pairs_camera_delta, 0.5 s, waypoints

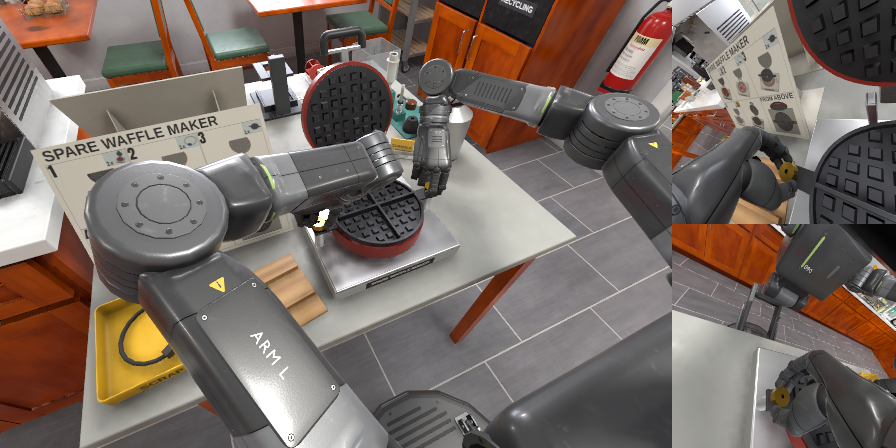R 217 -87 718, 0 63 77, -5 77 -63, 22, tips 14 27 124, 24 64 125, 6 64 125, -10 40 66, -21 39 59. L -36 -4 647, 0 64 77, 93 27 -23, 20, tips 15 -29 124, 24 -65 125, 6 -64 125, -10 -40 64, -21 -39 58. Base. Camera 1394, 0 -64 -77

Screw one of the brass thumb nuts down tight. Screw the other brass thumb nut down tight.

R: position x=+0 y=+0 z=-1 rotation rx=+0.2 ry=+40.5 rz=+49.6 grip=-17 thumb thumb_x=+3 thumb_y=+21 thumb_z=-6 index index_x=-1 index_y=-11 index_z=-3 middle middle_x=-1 middle_y=-13 middle_z=-4 ring ring_x=+0 ring_y=+0 ring_z=-6 little little_x=+1 little_y=+0 little_z=-5 | L: position x=-1 y=-1 z=+0 rotation rx=+0.2 ry=+40.7 rz=+48.8 grip=-15 thumb thumb_x=+2 thumb_y=-19 thumb_z=-6 index index_x=-1 index_y=+9 index_z=-3 middle middle_x=+0 middle_y=+8 middle_z=-3 ring ring_x=+0 ring_y=+0 ring_z=-4 little little_x=+1 little_y=-1 little_z=-5 | base forward=+1 left=+1 turn_left=+0.0
